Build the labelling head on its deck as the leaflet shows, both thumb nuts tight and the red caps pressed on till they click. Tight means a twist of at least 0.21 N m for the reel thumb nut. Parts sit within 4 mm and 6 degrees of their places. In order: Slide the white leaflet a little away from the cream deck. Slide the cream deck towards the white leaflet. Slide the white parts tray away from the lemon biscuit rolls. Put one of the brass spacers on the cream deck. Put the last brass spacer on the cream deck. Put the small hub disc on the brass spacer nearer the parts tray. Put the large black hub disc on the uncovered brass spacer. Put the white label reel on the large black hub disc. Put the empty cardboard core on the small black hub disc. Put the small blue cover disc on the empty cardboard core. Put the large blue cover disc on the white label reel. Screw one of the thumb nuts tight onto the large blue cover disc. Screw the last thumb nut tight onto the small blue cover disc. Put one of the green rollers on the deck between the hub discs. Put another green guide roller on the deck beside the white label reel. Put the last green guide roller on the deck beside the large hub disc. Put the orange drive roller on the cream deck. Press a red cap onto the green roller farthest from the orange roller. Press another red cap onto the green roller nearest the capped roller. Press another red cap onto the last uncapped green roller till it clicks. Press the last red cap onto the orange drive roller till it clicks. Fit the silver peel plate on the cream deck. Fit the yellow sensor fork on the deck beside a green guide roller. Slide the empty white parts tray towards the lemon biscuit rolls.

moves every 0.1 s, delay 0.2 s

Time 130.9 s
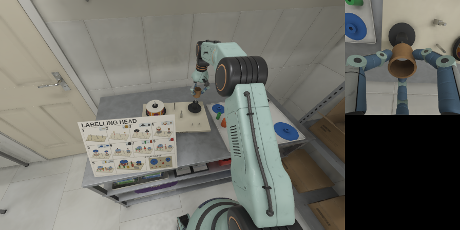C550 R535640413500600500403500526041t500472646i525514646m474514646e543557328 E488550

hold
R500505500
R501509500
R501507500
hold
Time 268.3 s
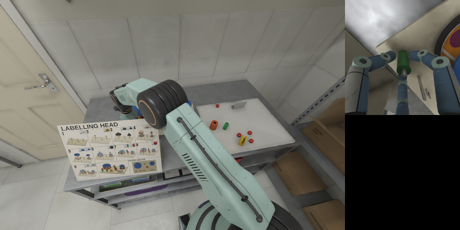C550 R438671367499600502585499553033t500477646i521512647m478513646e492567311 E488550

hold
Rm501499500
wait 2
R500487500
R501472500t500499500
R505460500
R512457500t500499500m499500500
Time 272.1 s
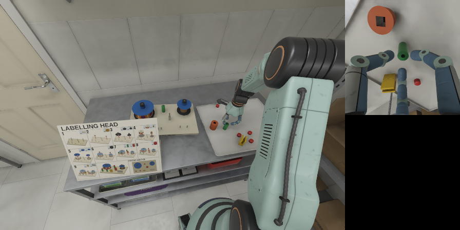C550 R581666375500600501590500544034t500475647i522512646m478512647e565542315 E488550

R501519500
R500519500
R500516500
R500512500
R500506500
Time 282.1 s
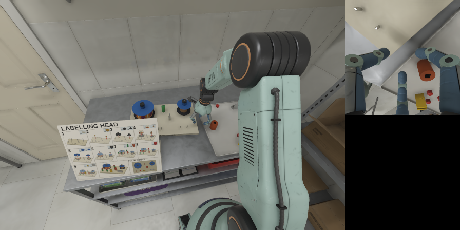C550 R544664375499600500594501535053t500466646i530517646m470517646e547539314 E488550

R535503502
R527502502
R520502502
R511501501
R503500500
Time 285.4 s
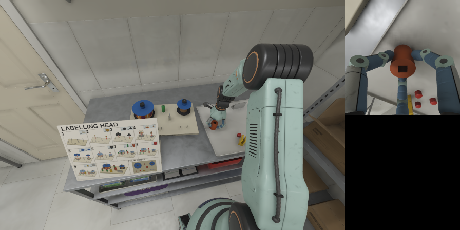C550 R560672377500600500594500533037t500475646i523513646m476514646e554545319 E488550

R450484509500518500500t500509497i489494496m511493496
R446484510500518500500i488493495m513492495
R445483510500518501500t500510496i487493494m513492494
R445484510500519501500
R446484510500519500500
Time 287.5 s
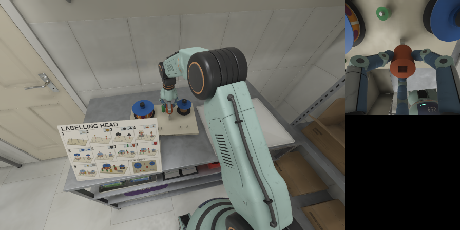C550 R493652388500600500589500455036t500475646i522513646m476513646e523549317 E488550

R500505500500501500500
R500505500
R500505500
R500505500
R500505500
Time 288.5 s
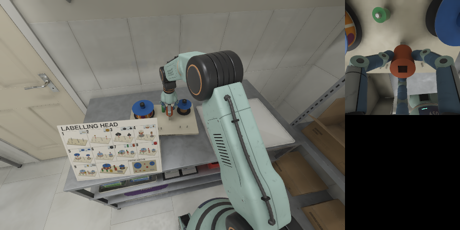C550 R493658389499600500589501454036t500475646i522513646m476513646e522551319 E488550

R500505500
R500505500
R500505500
R500505500
R500505499
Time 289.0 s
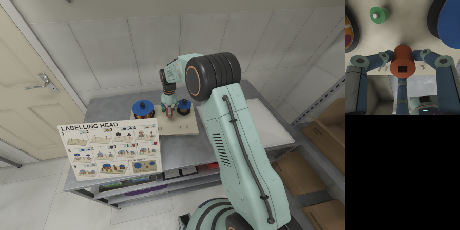C550 R493660389499600500589501454036t500475646i522513646m476513646e522553320 E488550

R500505499
R500505500
R500506500
R500505500
R500504500
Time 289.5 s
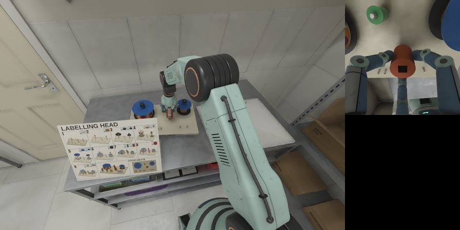C550 R493664389499600500589501454036t500475646i522513646m476513646e521554321 E488550

R500503500
hold
hold
hold
R500507500
R500513500
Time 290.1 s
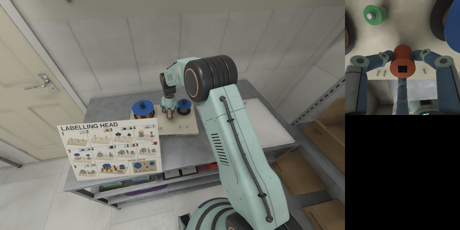C550 R493665388499600500589501454036t500475646i522513646m476513646e521555321 E488550

R500514500
R500512500t500508497i490496496m510494496
Rt500503499i497498499m503498499
R500502500t500499500i501500500m499500500
Rt500497500i503501500m498501500
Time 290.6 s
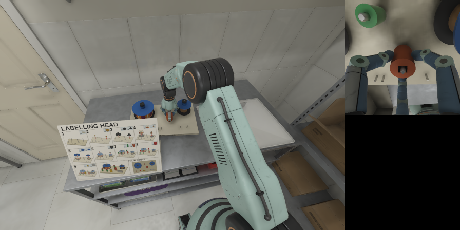C550 R493671388499600500589501454037t500475646i522514646m476513646e520558323 E488550

R500500500t500495500i504502500m496502500
Rt500493500i505503500m495503500
Ri504502500m497502500
hold
hold
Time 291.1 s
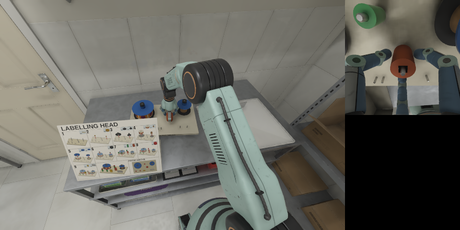C550 R492671389499600500589501454050t500467646i528516646m471516646e520558323 E488550

hold
R500487500
R501472500
R505459499
R513455496499499500500t500504500i496498500m504498500
R529462492499493500500
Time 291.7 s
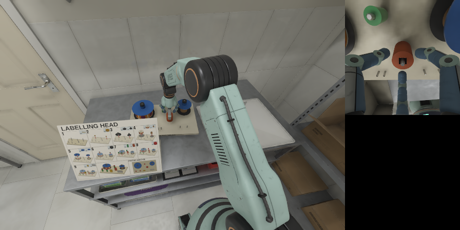C550 R493660388499600500589501454051t500466646i529517646m471517646e522552320 E488550

R545476488500487500500t500504500m504498500
R554492486500485500500t500504500i497498500m504498500
R557504486500485500500t500504500i497498500m504498500
R558509486500485499500t500502500
R558509485499485499500t500505499i493496498m507496498
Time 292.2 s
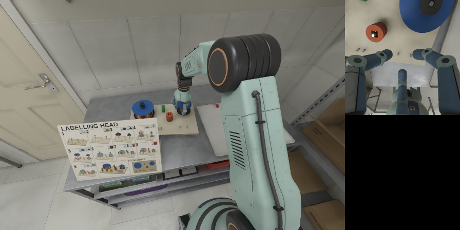C550 R517650383498600501597502475039t500473646i524514646m476514646e535539312 E488550

R558509484499485499500t500501500i498499500m502499500
R557510485500486499500t500505499i494497498m506496498
R558510485500486499500t500499501i502501501m497502501
R558510485500485499500m497502501
R557509485500485499500
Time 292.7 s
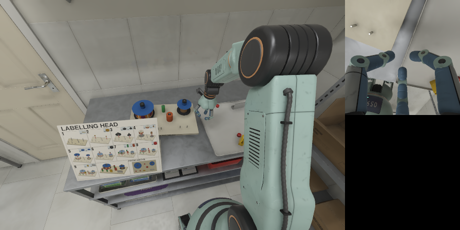C550 R549655375499600500600501502028t500477646i519511645m482510645e549535309 E488550

R558509485500485499500
R558509485500485499500
R558510485500485499500
R554512486500485499500
R549515487500486499500
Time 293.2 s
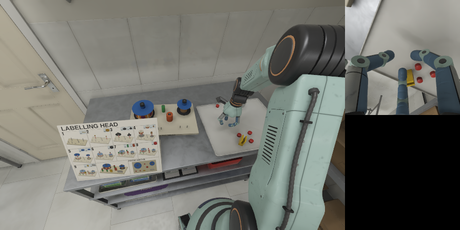C550 R581660367499600501595500530034t500475647i522512646m478513646e564535308 E488550

R538518490500490499500
R527521493500494499500
R515522496
R506519499
R502512500
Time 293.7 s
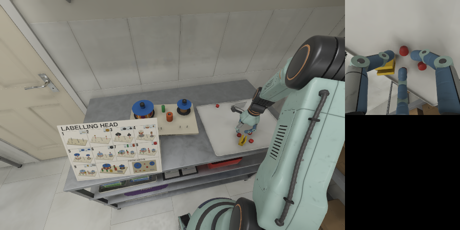C550 R600672362500600500589500545034t500475647i522512646m478513646e575541311 E488550

R500504500
hold
hold
R500510500
R501519500
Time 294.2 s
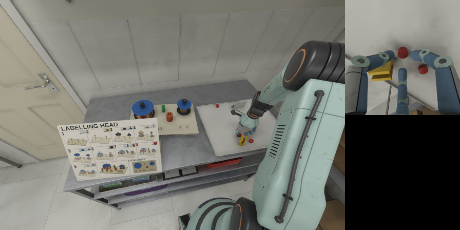C550 R600674362500600501589500545034t500475647i522512646m478513646e576543313 E488550

R501521500
R501516500
R500509500
hold
hold
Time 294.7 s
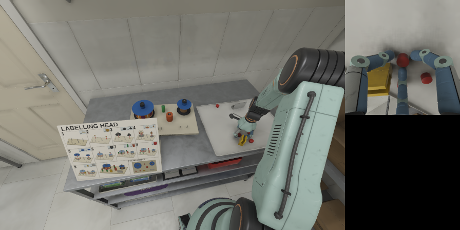C550 R600682362500600500589500545034t500475647i522512646m478513646e578549317 E488550

Rt500505500i497498500m504498500
hold
Rt500505500i496498500m504497500
Rt500505500i496498500m504497500
Rt500505500m504497500
Rt500505500i496498500m504498500
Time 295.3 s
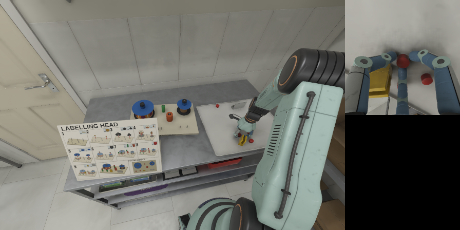C550 R600682362500600501589500545026t500480647i518511646m482511647e578549317 E488550

Rt500501499i499499499m502499499
Rt500504498i495497498m506497497
Rt500507496i491495495m510494495
Rt500509496i489494494m511494494
Ri489494495
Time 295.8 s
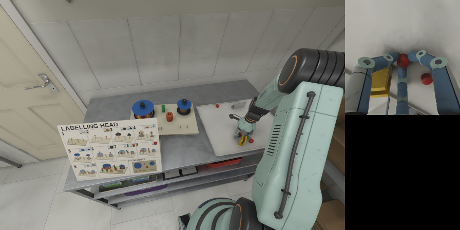C550 R600682362500600501589500545020t500483646i517509646m484509646e578549317 E488550

hold
hold
R500486500
R499471500
R495459500
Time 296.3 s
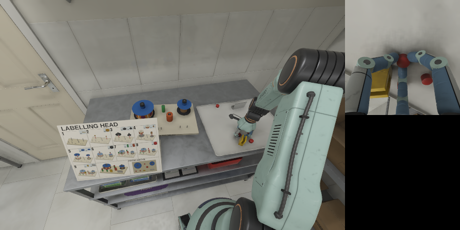C550 R600682362500600500589500545019t500484646i516509646m485509646e577547316 E488550

R487453500
R470458501499499500500
R454469502
R443484503
R439495504500499501500i489495495m509493496
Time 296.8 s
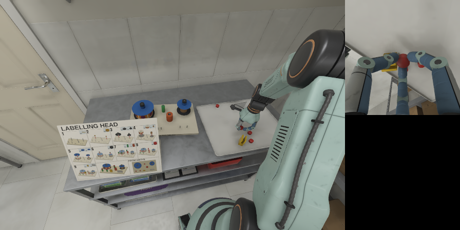C550 R591660362501600501589499546019t500484646i516509646m485509646e566534306 E488550

R439500503500498501500
R438500503
R438500503
R437501503500499501500
R439501503
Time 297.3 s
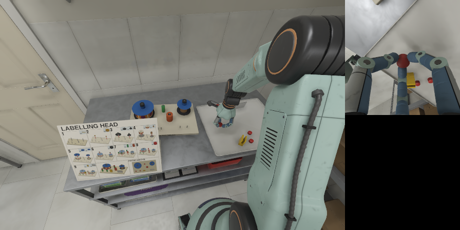C550 R558657363501600500588499547019t500484646i516509646m484509647e551531304 E488550

R439501503500499501500
R438500503500499501500m511494494
R438500503500499501500
R437501503500499501500
R438501504500499501500
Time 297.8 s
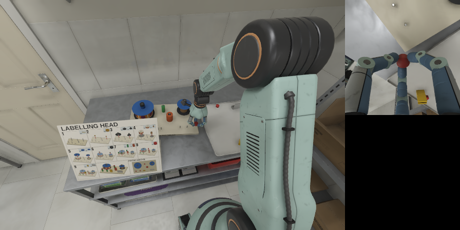C550 R524657364501600500587499549019t500484646i516509646m484509646e535533305 E488550

R439501503500499501500
R439500503500498501500
R438500503
R438501503
R438501503500499501500
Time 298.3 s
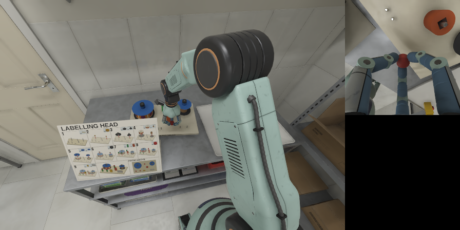C550 R490658366501600500586499551019t500484646i516509646m485509646e519540307 E488550

R439500503
R441500503500499501500
R445500502
R454501502501499501500
R461501502
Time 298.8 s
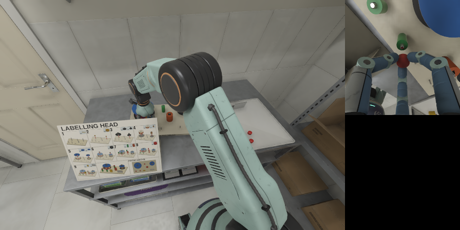C550 R457658367501600500585500552019t500484646i516509646m485509646e503552309 E488550

R469500502500499500500
R477500501
R488500501
R496500500
hold
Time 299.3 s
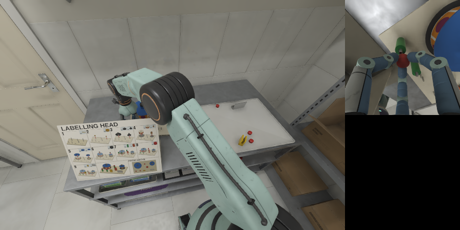C550 R439658367501600500584499554019t500484646i516509646m485509646e495562310 E488550

R500500500500500501500
hold
hold
hold
R501502499
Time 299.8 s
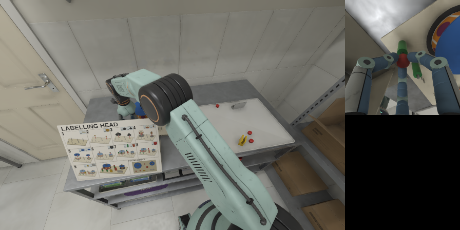C550 R439658367500600500584500554019t500484646i516509646m485509646e495561310 E488550

R501504499
R500505499
R500506500
R500506500
R500505500
R500505500
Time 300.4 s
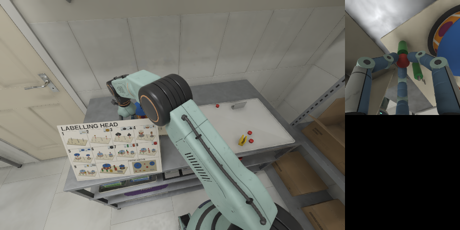C550 R439660367500600500584500554019t500484646i516509646m485509646e494562310 E488550

R500505500
hold
R500501500
hold
hold
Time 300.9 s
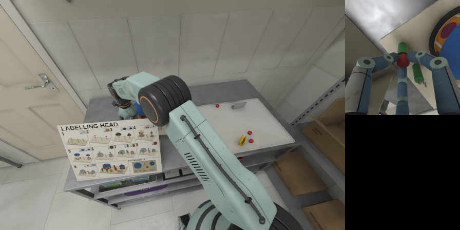C550 R439663367500600500584500554019t500484646i516509646m485509646e494563310 E488550

R500503500t500511495i486492492m514492492
R500506500i485491492m515491492
R500507500i485491491
R500507500m515492492
hold
Rt500509496i489494495m511494494
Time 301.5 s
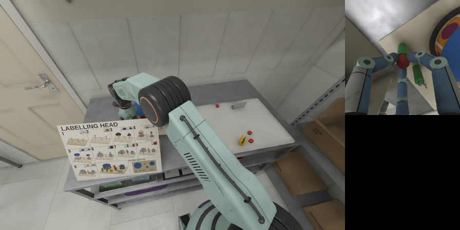C550 R439664367500600500584500554018t500484646i515508645m485508646e494564311 E488550

R500502500t500503499i496498499m504498499
R500499500t500499500i501500500m499500500
R500499500t500497500i502501500m497501500
Rt500496500i503502500m496502500
hold
hold
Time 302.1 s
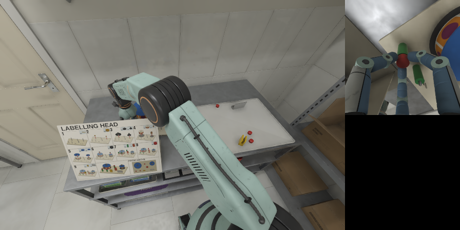C550 R439663367500600500584500554024t500481646i518510645m482509646e494564311 E488550

R504488500t500497500m499501500
R512477499t500496500i502502501m498502500
R528477497500499500500i502502501
R544485495500498500500
R554493495500498500500t500499500
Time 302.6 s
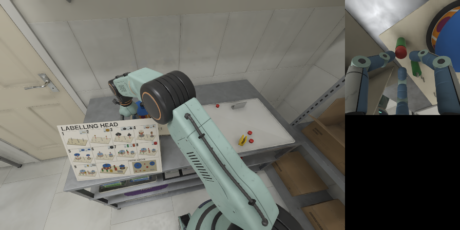C550 R445656366500600500584500554032t500476646i520512646m479512646e499556309 E488550

R558499495500498499500i501500500
R559503494500498499500
R560503494500498499500i501500500
R560503494499498499500
R560504494499498500500
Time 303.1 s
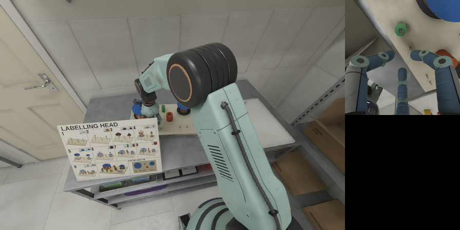C550 R476656364500600501582500557034t500475646i522512647m478512646e515540306 E488550

R560504494500498500500
R560503494500498499500
R560503494499498499500
R560504494499498499500
R559504494500498499500
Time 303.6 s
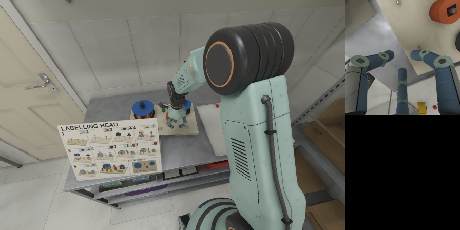C550 R510657361499600500580501561034t500475646i522512647m478512646e531532304 E488550

R559503494500498499500
R560503494500498499500
R560504494500498499500
R560504494500498499500
R560503495500498499500
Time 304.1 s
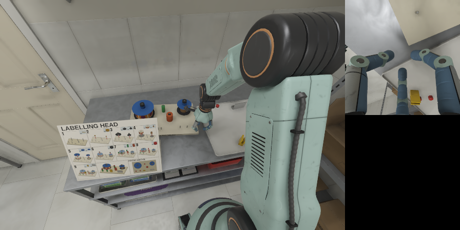C550 R546660358499600500577500564034t500475646i522512647m478512646e546529302 E488550

R560503495500498499500
R560504494500498499500
R560504494499498499500
R560504494499498499500
R560503495500498499500
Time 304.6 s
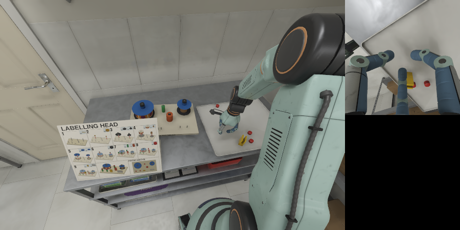C550 R575661355499600500575501567034t500475646i522512647m478512646e561531303 E488550

R559504495500498499500
R556506495500498499500
R550509495500498499500
R541514497
R530519498
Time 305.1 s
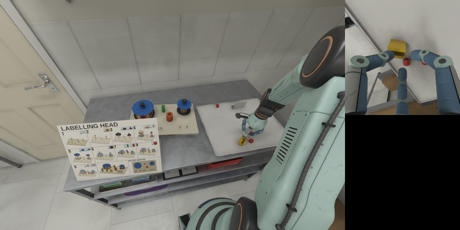C550 R606664352499600500572501570034t500475646i522512647m478512646e577536304 E488550

R517521499
R507519500
R501511500
R500503500
hold
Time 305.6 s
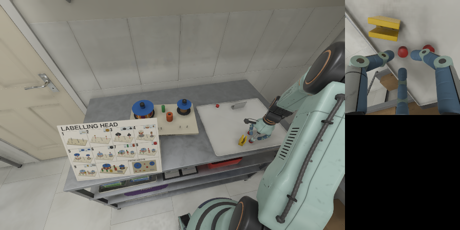C550 R615674352500600500572500570034t500475646i522512647m478512646e584542308 E488550

R500500500
R500502500
R500510500
R500519500
R500520500
R500516500
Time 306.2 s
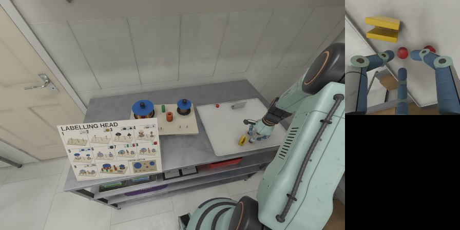C550 R615677352500600500572500570034t500475646i522512647m478512646e585545310 E488550

R500508500
R500503500
hold
Rt500505500i496498500m504498500
hold
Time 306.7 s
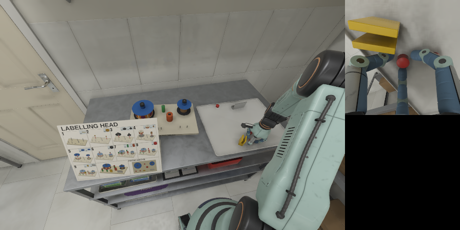C550 R615682352500600500572500570034t500475646i522512647m478512646e586548312 E488550

Rt500505500i496498500
Rt500505500i495498500m504498500
Rt500505500i496498500m504498500
Rt500505500i496497500m504498500
Rt500501499i498499499m501499499
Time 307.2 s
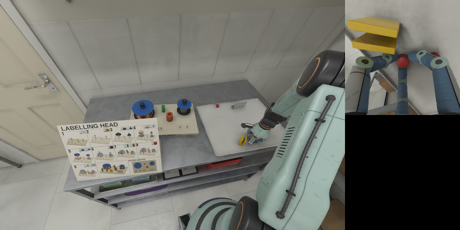C550 R615682352500600500572500570022t500482647i517510647m483510647e586548312 E488550

Rt500504498i494496497m505497497
Rt500507496i490494494m510494495
Rt500508496i489494494m511494495
hold
hold
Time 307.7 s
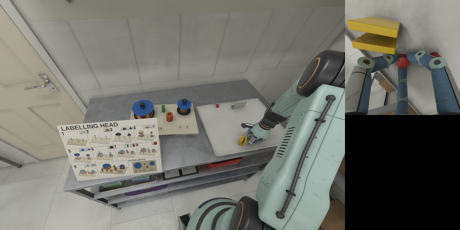C550 R615682352500600500572500570019t500483646i515509646m484509646e586548312 E488550

R500487500m510494495
R499472500
R496460500
R489456501
R470467503
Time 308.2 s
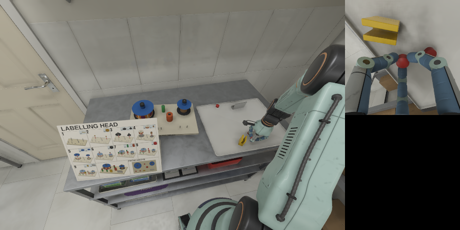C550 R615672352500600501572499570019t500483646i515509646m484509646e583541307 E488550

R452483506
R442493507
R440497507
R440498507
R440499507
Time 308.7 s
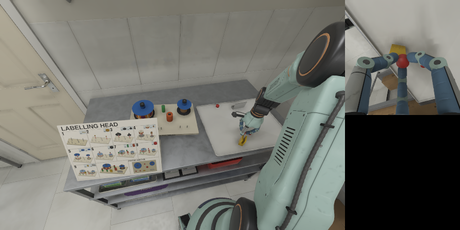C550 R590662354501600500572499570019t500483646i515509646m484509646e567532303 E488550

R440499508
R439499508
R441498507
R440499507
R440499508
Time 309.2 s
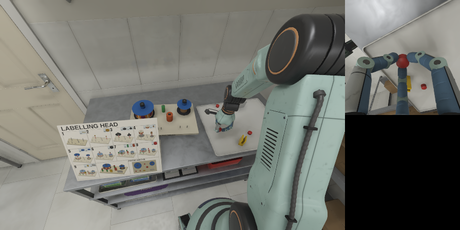C550 R554660358501600500572499570019t500483646i515509646m484509646e552530303 E488550

R440499508
R441499507
R440498507
R440499508
R440499508
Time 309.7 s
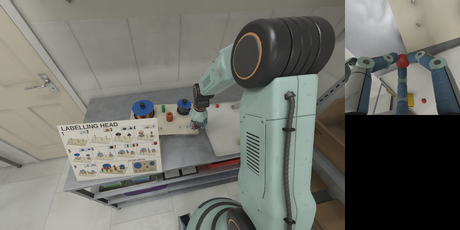C550 R524660361501600500572499570019t500483646i515509646m484509646e537532305 E488550

R440499508
R441499507
R441499507
R441498507
R444498507
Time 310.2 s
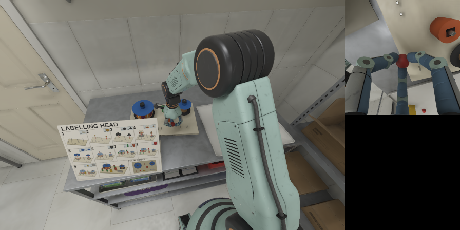C550 R491659365501600500572499570019t500483646i515509646m484509646e521539307 E488550

R448499506
R455500505
R463499504
R471499504
R479500503
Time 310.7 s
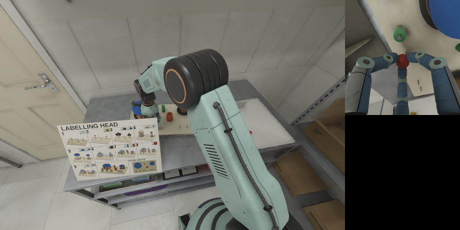C550 R463658368500600500572500570019t500483646i515509646m484509646e508548309 E488550

R489500501i491494496m511495495
hold
hold
R500500500
hold
